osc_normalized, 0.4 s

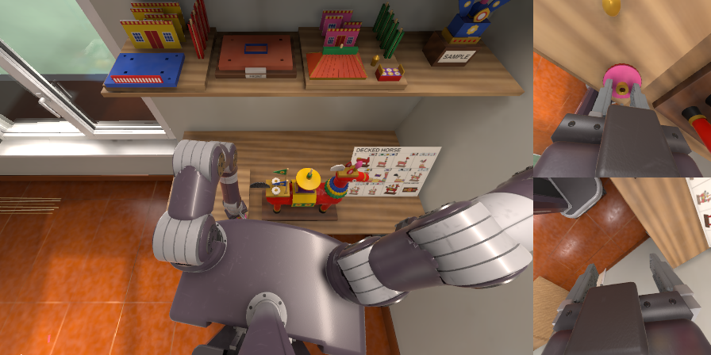R 218 -425 321, 2 -1 -100, 93 -36 2, 94. L 275 200 62, 0 0 -100, 64 -77 0, 34. Base. Camera 5 10 1073, 45 8 -89, 17 -99 0

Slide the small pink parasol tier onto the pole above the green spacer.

[0.000, 0.000, 0.000, 0.000, 0.000, 0.000, -1.00, 0.000, -0.005, -0.006, 0.003, -0.011, 0.000, 0.63, 0.000, 0.000, 0.000]
